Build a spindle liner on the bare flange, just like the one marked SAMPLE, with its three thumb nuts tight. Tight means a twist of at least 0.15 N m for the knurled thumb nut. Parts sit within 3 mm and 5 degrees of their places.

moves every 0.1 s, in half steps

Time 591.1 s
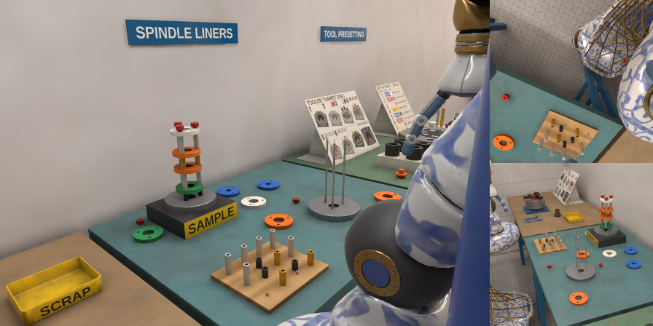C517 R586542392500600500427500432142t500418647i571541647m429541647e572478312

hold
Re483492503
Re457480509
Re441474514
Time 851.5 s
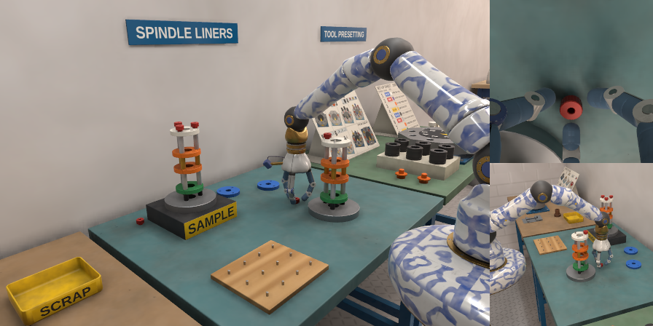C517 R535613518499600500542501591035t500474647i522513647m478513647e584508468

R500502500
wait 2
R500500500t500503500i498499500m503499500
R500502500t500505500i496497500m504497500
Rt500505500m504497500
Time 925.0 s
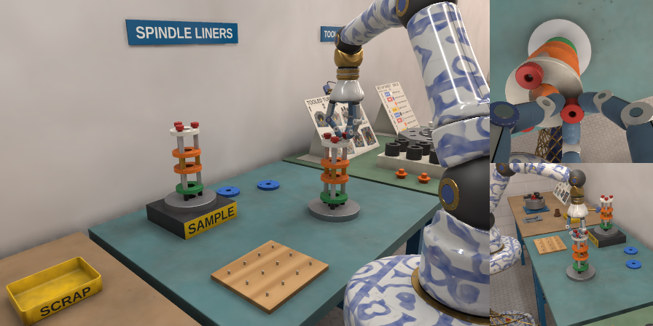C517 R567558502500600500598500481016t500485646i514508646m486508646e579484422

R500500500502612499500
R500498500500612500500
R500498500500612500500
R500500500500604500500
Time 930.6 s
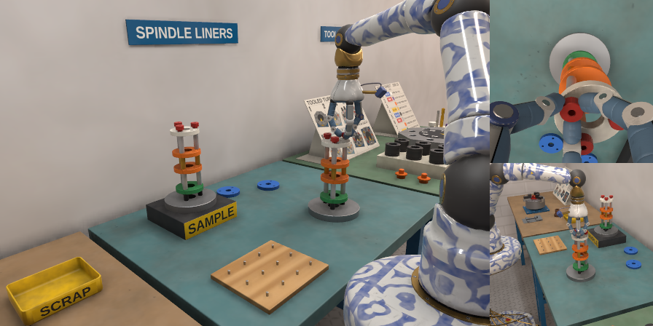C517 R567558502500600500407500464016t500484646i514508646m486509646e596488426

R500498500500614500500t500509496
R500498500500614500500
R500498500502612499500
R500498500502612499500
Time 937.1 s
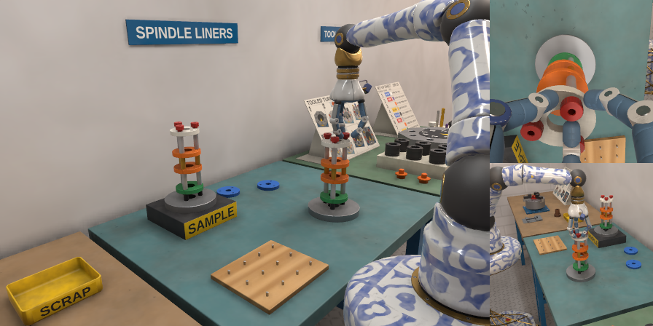C517 R567558502501600500513500401028t500478647i519511647m481511647e603492429

R501502497t500505500i495497500m505497500
Rt500505500
R500500500500508500500t500505500i495497500m505497500
R500500500500546500500t500501500i495497500m501499500
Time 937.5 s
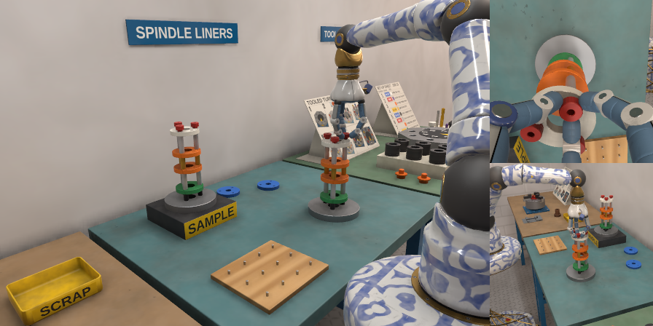C517 R567558502500600500508500400019t500482647i515508648m485509648e603492429

R500500500502586499500t500502499i497498498m503498498e489488493
R500500500502608499500t500506497i492496495m508495496
R498500501500612500500t500510496i488495493m512492493
R499498498500612500500t500510495i486495492m513491492
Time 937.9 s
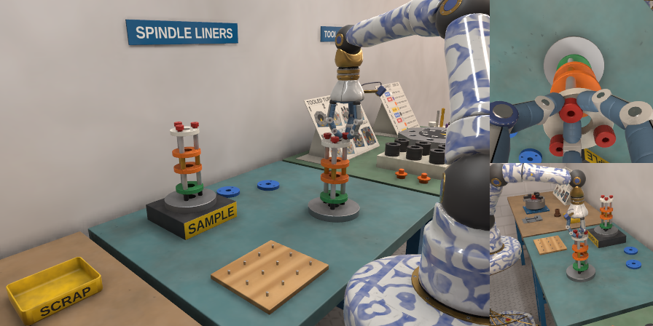C517 R567558502500600500436500423016t500484646i514506647m486509647e600489427

R499498498502612499500t500509496i485496493
R500498500502614499500
R500498500500614500500m512491493
R498498501500612500500e484496496
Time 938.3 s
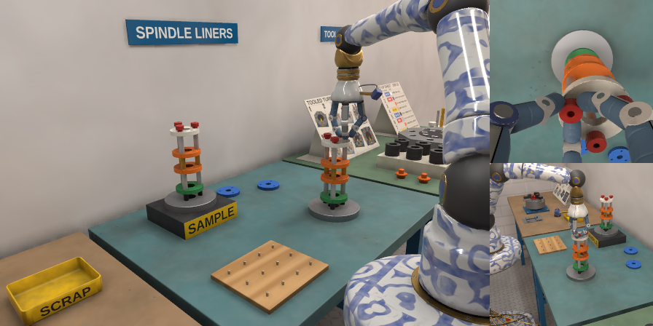C517 R567558501500600500400500494016t500484646i514506646m486509647e595486425

R498498501500614500500
R500498500500614500500
R500498500500614500500
R500498500502612499500i485497493
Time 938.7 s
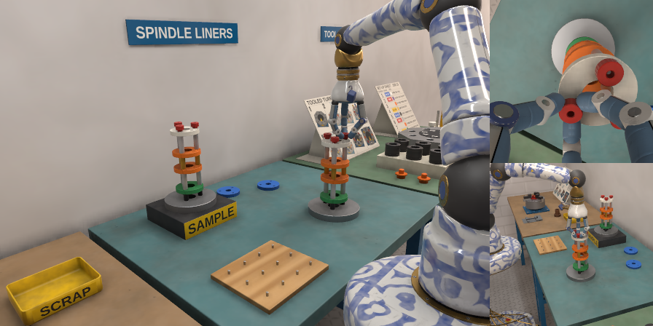C517 R567558501500600500428500569016t500484646i514506646m486509647e591485424

R500498500502612499500
R500498500500614500500
R503498501500614500500
R502498499500612500500e487498498
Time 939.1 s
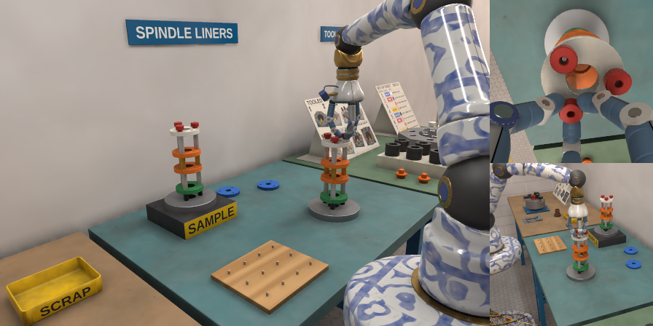C517 R567558502500600500501500600016t500484646i513507646m486509647e586484423

R502498499502612499500
R502498499502614499500
R502496499500614500500
R502496499500614500500i485497493m512490493
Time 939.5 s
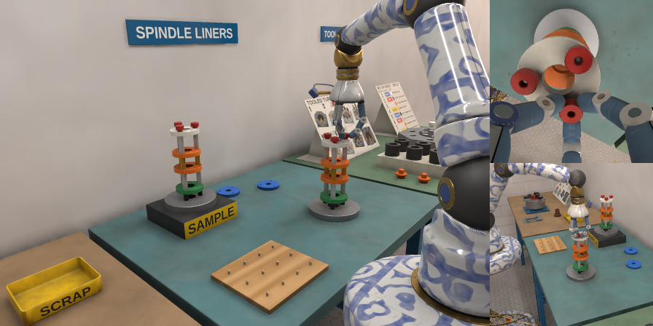C517 R567558502500600500574500567016t500484646i513507646m486509647e583484423

R502498499500612500500
R501498497502612499500
R501496497500612500500e488498495
R501496497500614500500
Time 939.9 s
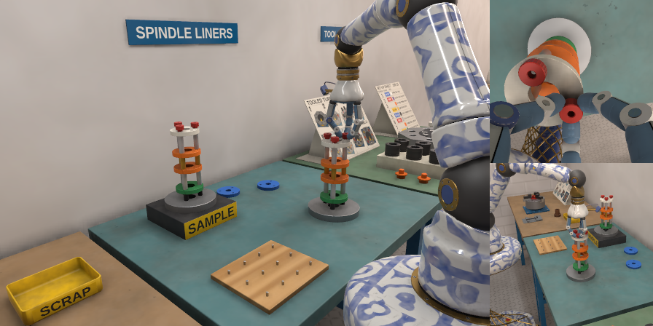C517 R567558502500600500600500492016t500484646i513508646m485508647e579484422

R501498497500614500500
R500496496502612499500t500508496i485497493m513492492
R500496496500612500500
R498496497500612500500
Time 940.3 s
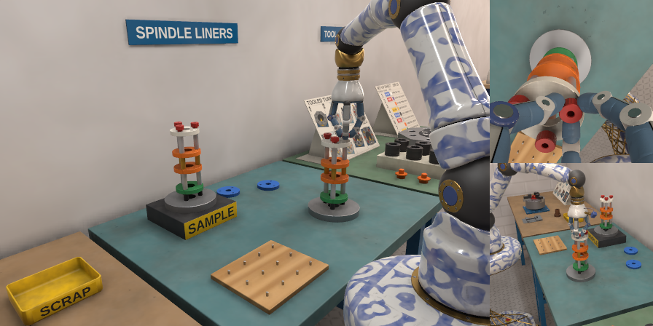C517 R568558502500600500562500422016t500484646i513508647m485508647e576484421

R498496497499606498500
R498496497499568498500
R496496498500526500500e503498501
hold
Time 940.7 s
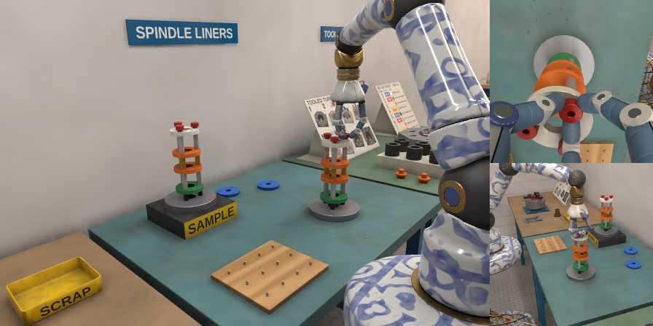C517 R568558502501600500526500403016t500484646i513508647m485508647e574484421

Rm514491492
Rt500506498i489497495m510494495
R496496498500494500500t500502499i496499498m504498498
R496496498500482500500t500499500i501500500m499500500
R496498498500446500500t500499500i501501500m499501500
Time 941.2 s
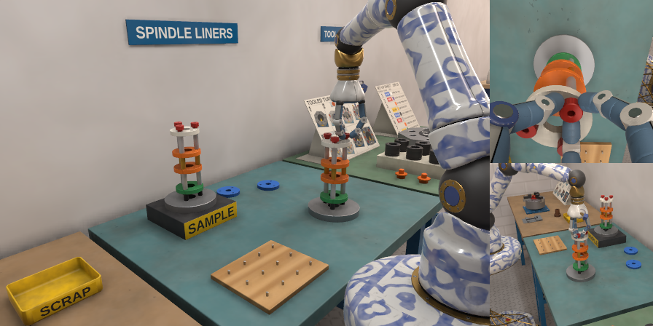C517 R568558502501600501531500405018t500483647i514508647m485509647e574484421

R499498498498410501500t500498500i501501500m498501500
R500500500498390501500t500498499i501501499m497502500
R500500500500386500500t500496499i502501499m497502500
R499500498500388500500t500498500i503501499
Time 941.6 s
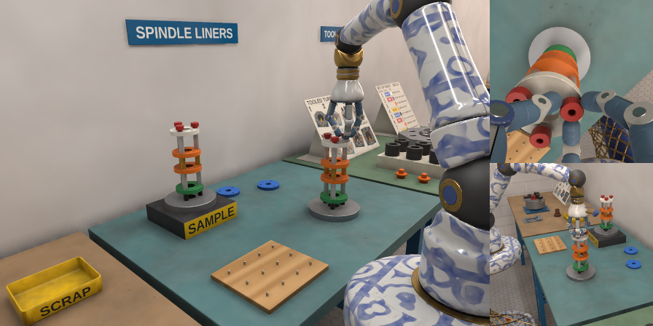C517 R567558502501600500586500449024t500480646i516510647m482510647e577483422

R501498497500388500500
R500500500498388501500i502501500
R501500502498388501500t500499500e522504506
R500500500498388501500
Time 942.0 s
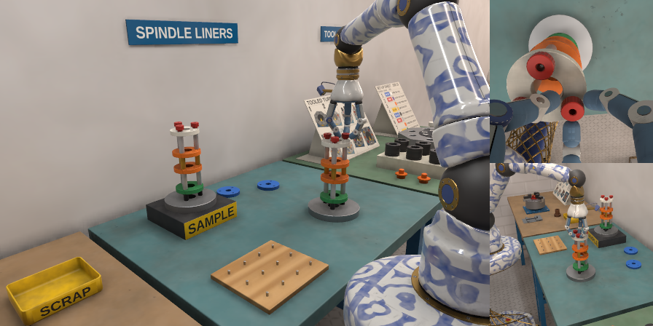C517 R567558502500600500596500527027t500479646i519511646m481511647e580484422

R502500499500388500500
R500500500500388500500
R500500500500388500500
R500500500498388501500
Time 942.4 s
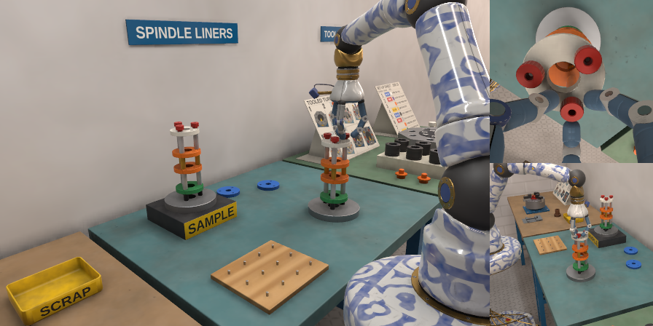C517 R567558502501600501547499588028t500478646i519511646m481511647e584484422

R500498500498388501500e525504506
R501500502500388500500
R503500501500388500500
R500500500500388500500
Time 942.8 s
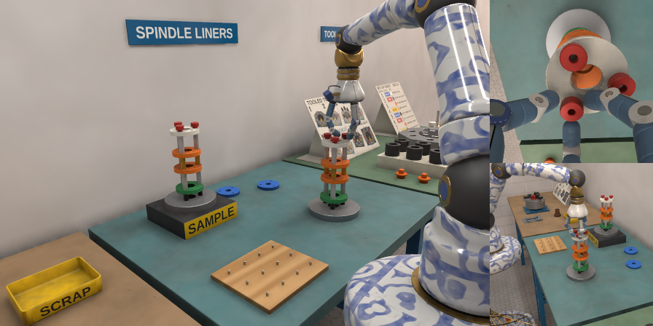C517 R567558502501600500467500595028t500478646i519511646m481511647e588484423

R500498500498388501500
R500500500498388501500
R500500500500388500500
R500500500500388500500e525508506
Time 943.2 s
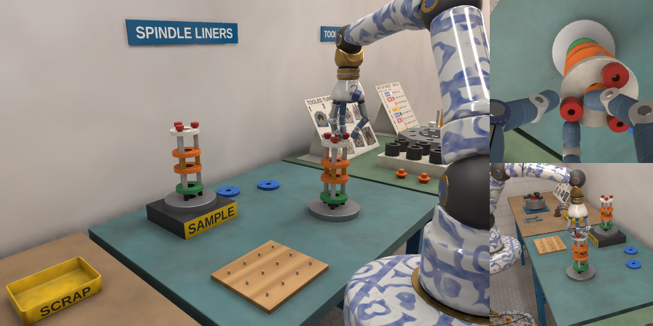C517 R567558502500600500409500541028t500478646i519511646m481511647e592485424

R500500500500388500500
R500500500500388500500
R499500498500388500500
R500500500500388500500
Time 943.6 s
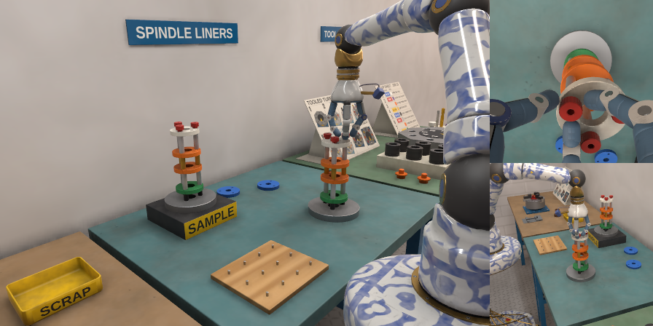C517 R567558502500600500407500462028t500478646i519511646m481511647e596487426

R502500499500388500500
R500500500500388500500e525516511
R500498500500388500500
R501500502500390500500
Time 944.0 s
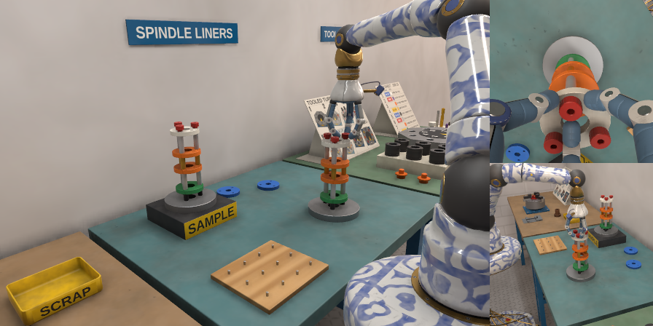C517 R567558502500600500464500407028t500478646i519511646m481511647e601490427

R500500500500396500500
R499500498500432500500
R502500499
hold
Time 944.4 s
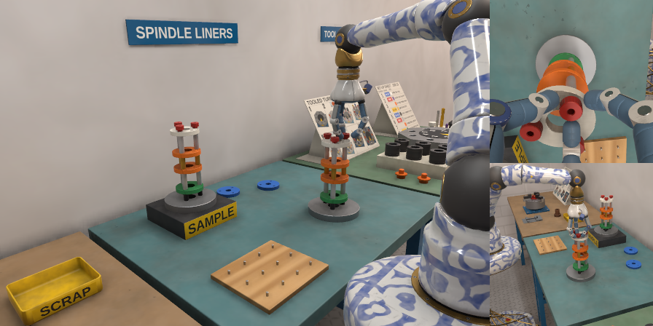C517 R567558502500600501513501401028t500478646i519511646m481511647e604492428

R500500500
Rt500502500i498499500m503498500
Rt500504500i496497500m504497500
R500502500t500504500m505497500
Rt500504500i496497500m505497500
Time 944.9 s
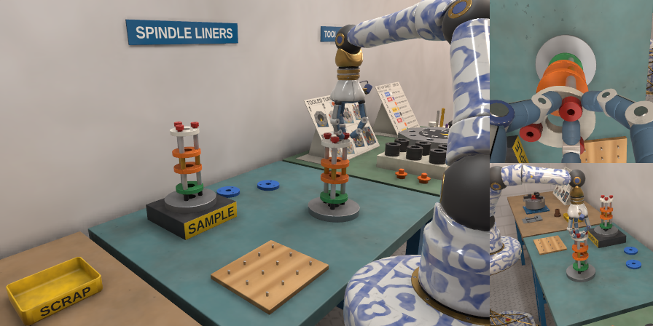C517 R567558502500600501513501401021t500481646i516509647m484509647e604492428

R500500500500506500500t500504500i496498500m505497500
R500500500500544500500t500501500i499500500m502499499
R500500500500586500500t500504498i495497497m506496496
R500500500500608500500t500507496i490494494m510493493
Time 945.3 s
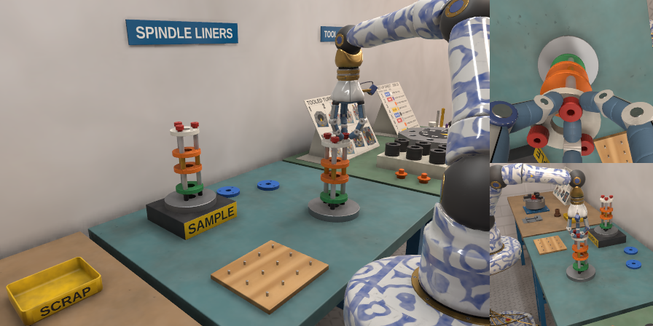C517 R567558501500600500482500402018t500482647i515508647m487509647e602490428

R500500500500612500500t500510495i488493493m512491492e481490495
R500498500500614500500m511491493
R500498500500614500500t500509496
R502496499499614498500m510491494
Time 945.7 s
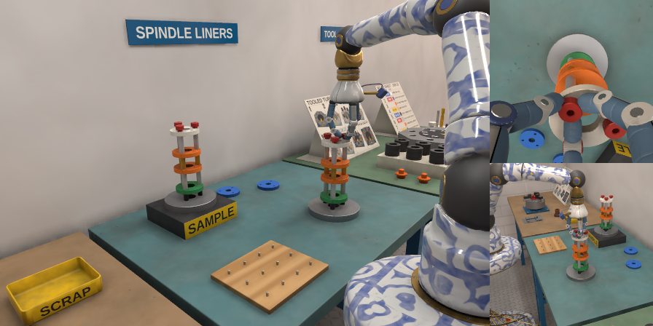C517 R567559502500600500416500446016t500483646i513508646m488509646e597488426

R502498499499614498500
R502498499502612499500
R502496499502612499500
R502496499500614500500e486494496
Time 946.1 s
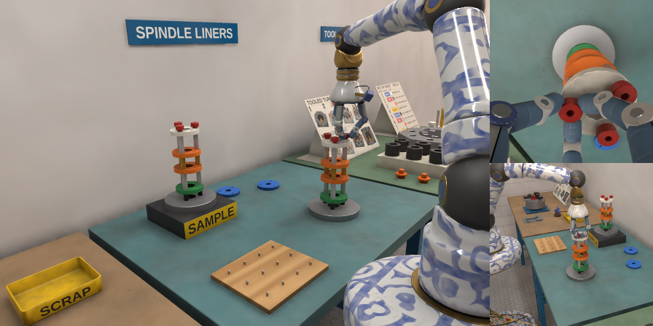C517 R567559502500600501403500525016t500483646i513508646m487509646e592486425

R502498499500614500500i490494495m510490494
R502498499500612500500
R501496497500612500500
R501498497500614500500
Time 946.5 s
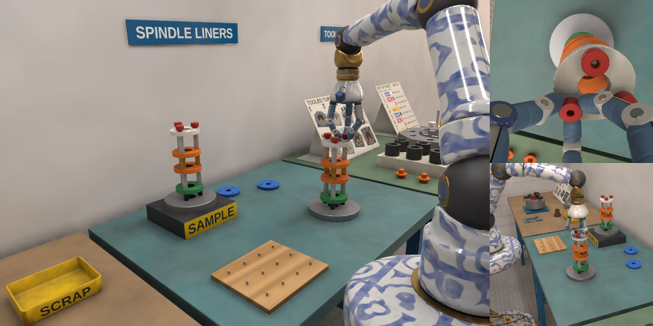C517 R567559502500600500452500588016t500484646i513508646m487509647e589485424

R501498497500614500500
R501496497500612500500i490493494m510489493
R501496497500612500500
R499498498502612499500e486498496
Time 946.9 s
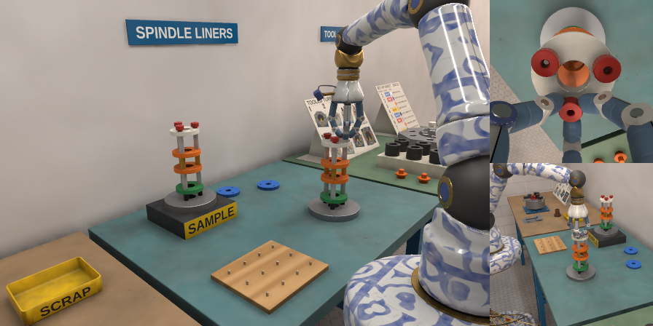C517 R567559502500600500531500595016t500484646i513508646m487508646e585484423

R499498498501614497500
R499496498500614500500
R499496498500614500500
R498496497500612500500
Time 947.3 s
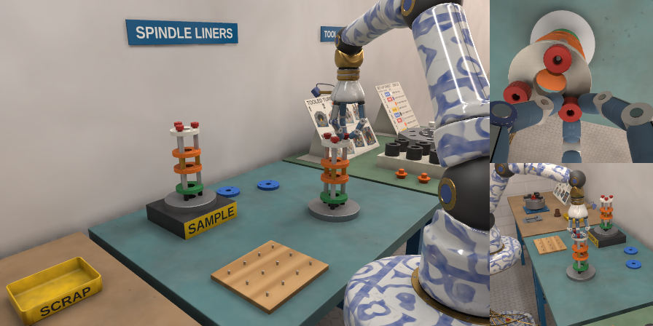C517 R568559502500600500591500542016t500483646i513508646m487508646e581484422

R498496497500612500500
R497496499502612499500
R497496499502614499500
R497496499502612499500i491493495e489498497
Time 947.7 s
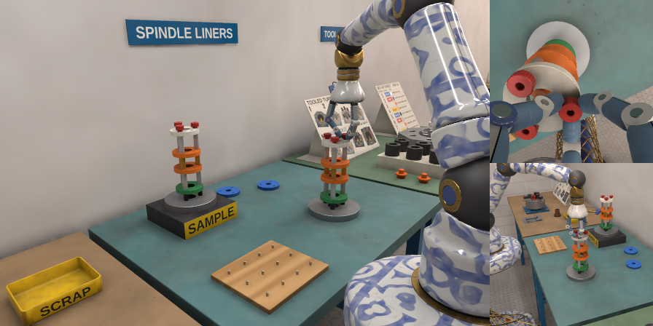C517 R568559502500600500593500462016t500483646i513508646m487508646e577484422

R497496499500612500500
R497496499500612500500
R497496499502606499500
R498496501502568499500
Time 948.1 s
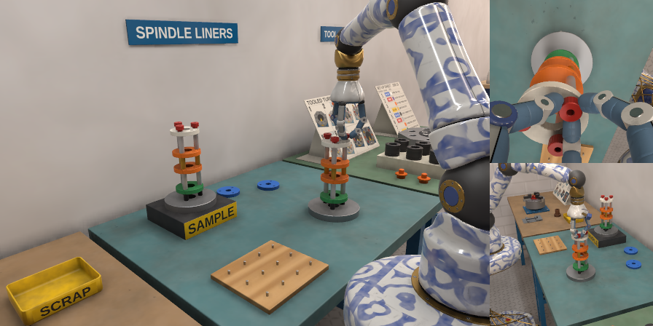C517 R567559501500600500538500407016t500483646i514508646m487508646e574484421

R498496501500526500500
hold
R498496501500500500500t500510495m509489493
hold
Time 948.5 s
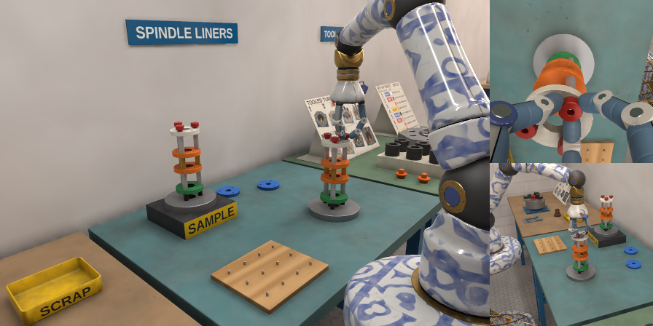C517 R567559501500600500526500403016t500483646i514508646m487508646e574484421

Rt500507497i493495496m507492496
R498496501500494500500t500502499i498498499m502497499
R498496501500482500500t500499500i501500500m499500500
R500498500500448500500t500499500i501500500m499501500
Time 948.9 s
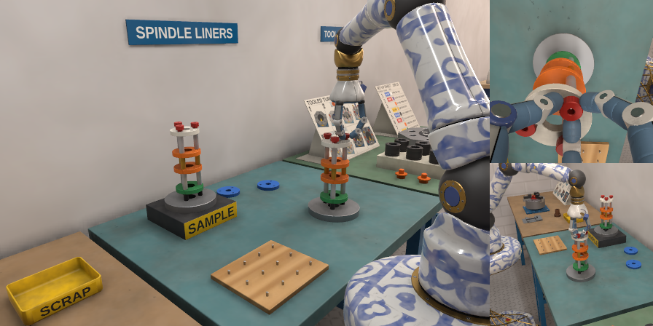C517 R567558501501600500535500406019t500482646i515509647m486509647e574484421

R500498500500412500500t500498500i501500500m498501500
R500500500500394500500t500497500i502500500
R500500500500390500500t500497499i502501499m498501499
R500500500498390501500t500498500i502501499
